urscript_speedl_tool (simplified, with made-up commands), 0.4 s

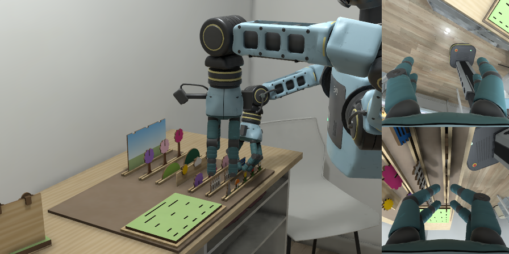R 154 599 1517, -20 92 -32, 85 0 -52, 17, tips 19 -17 131, 19 17 131, -19 17 131, -19 -17 131. L 59 341 916, 0 100 0, 11 0 99, 112, tips 19 66 131, 19 -66 131, -19 -66 131, -19 66 131. Base. Camera 676, 0 30 95, 100 1 0

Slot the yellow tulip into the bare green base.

right: speedl(in_tool([0.012, 0.003, 0.032, 0.00, 0.00, 0.00]), a=5)
right: rq_move(250)
right: set_thumb([0.000, 0.014, 0.000])
right: set_index([0.000, -0.012, 0.000])
right: set_middle([0.000, -0.016, 0.000])
right: set_ring([0.000, 0.012, 0.000])
left: speedl(in_tool([0.000, 0.000, 0.000, 0.00, 0.00, 0.00]), a=5)
left: rq_move(0)
left: set_thumb([0.000, 0.000, 0.000])
left: set_index([0.000, 0.000, 0.000])
left: set_middle([0.000, 0.000, 0.000])
left: set_ring([0.000, 0.000, 0.000])
set_base([0.000, 0.000, 0.000])
